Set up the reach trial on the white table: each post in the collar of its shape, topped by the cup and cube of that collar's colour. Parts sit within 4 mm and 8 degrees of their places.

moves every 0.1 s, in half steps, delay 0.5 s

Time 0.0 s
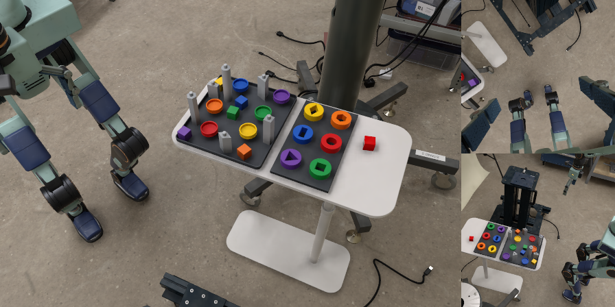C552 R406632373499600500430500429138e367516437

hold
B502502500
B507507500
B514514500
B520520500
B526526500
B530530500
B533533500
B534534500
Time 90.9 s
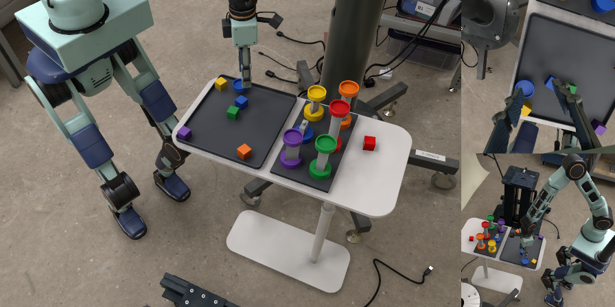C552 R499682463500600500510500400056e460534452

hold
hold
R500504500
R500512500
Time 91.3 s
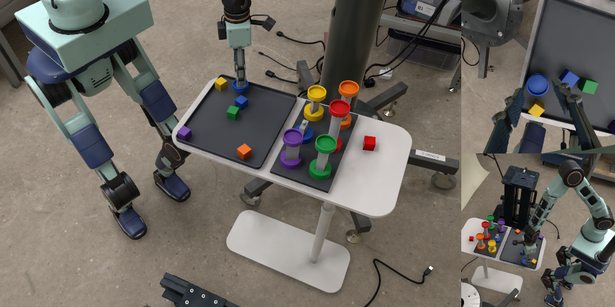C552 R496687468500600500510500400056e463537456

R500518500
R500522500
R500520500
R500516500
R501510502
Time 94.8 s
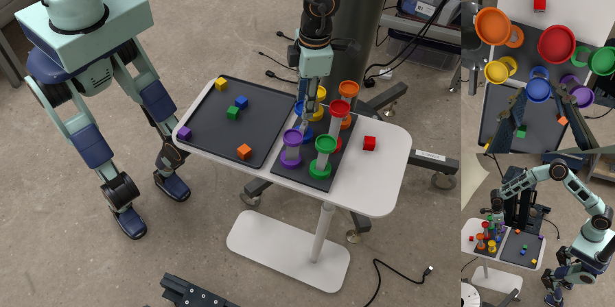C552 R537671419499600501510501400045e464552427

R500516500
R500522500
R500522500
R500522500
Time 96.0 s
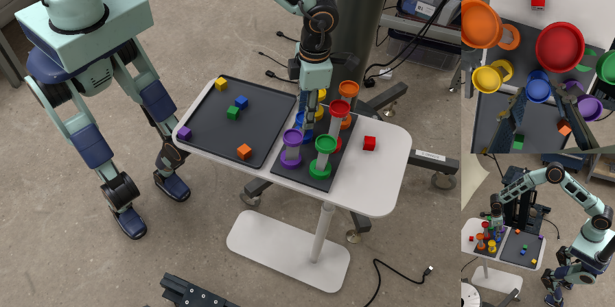C552 R537679419500600500510500400045e467557426

hold
R500496503
R500484503
R494472505
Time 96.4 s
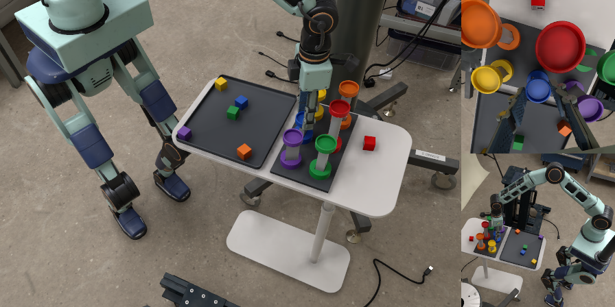C552 R537680419500600500510500400048e467557426

R476464517500494500500
R455464534500486500483
R442478545500476500500
R437498549501468502500e468460503
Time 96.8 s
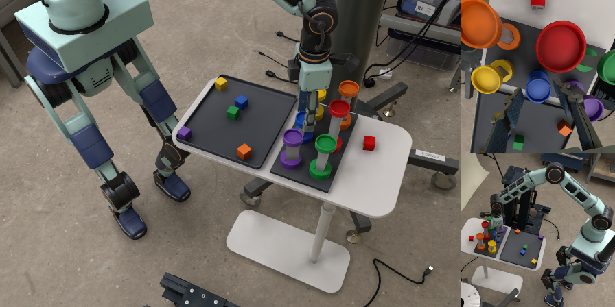C552 R537678419500600500510500400059e467556426

R437512552501464502500e476472502
R435518550501462502500e479476506
R437520552501460502500e484480508
R438522551500462503500e489484509
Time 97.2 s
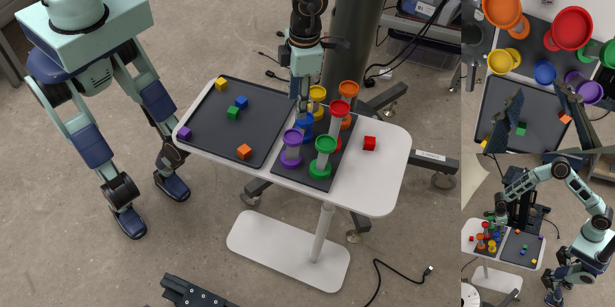C552 R529672426500600500520500402050e460546429

R438526551498462501500
R440530549500464500500
R443536544501470502500
R451540538501478502500
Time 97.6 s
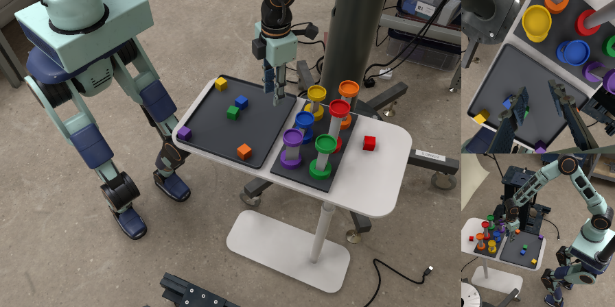C552 R515675437500600500547500412042e456540430

R468536527501488502500
R483526514
R493514504
R498504501500500500500
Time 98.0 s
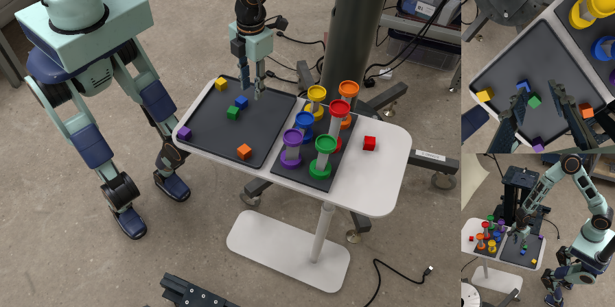C552 R502681448500600500568500427042e456538434

hold
hold
R500506500
R500512500500498500500
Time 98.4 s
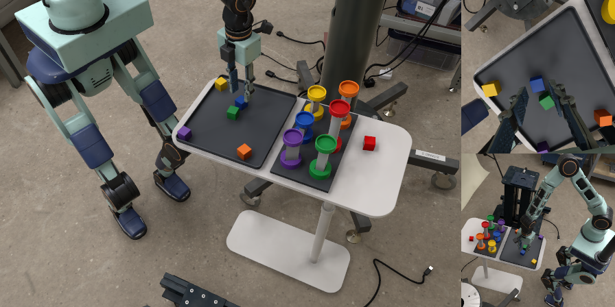C552 R497687451499600500572501431042e459540436

R500518500
R500522500
R501522502
R500518500
R500512500
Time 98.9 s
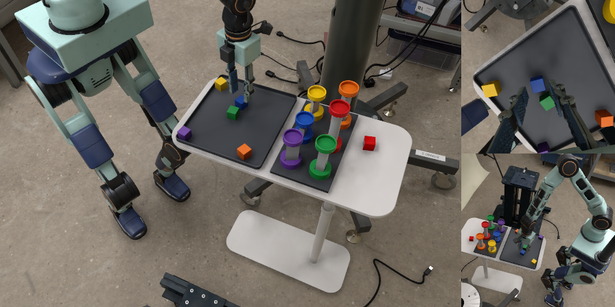C552 R497688451499600500572501431042e459540436

R500506500500500500460
R500504500500500500460
R500502500500500500460
R500500500500500500464
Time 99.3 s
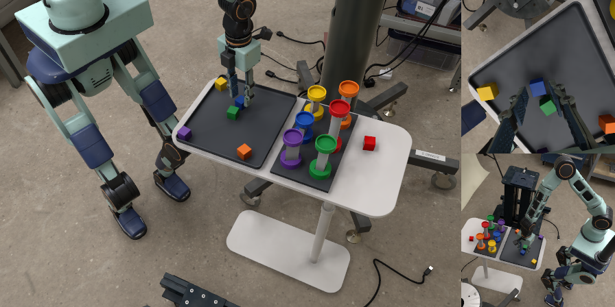C552 R497692452499600500573501431042e462543437

R500500500
hold
hold
hold
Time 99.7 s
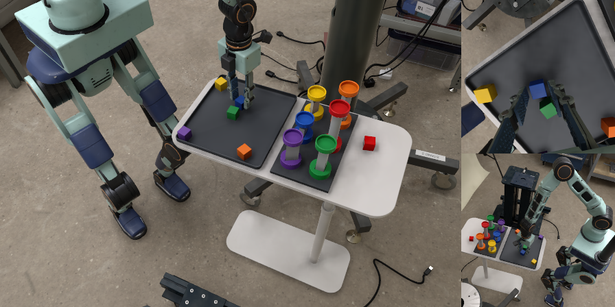C552 R497694452499600501573501431030e463544437

hold
R505488496
R512474490
R531458475500496500500
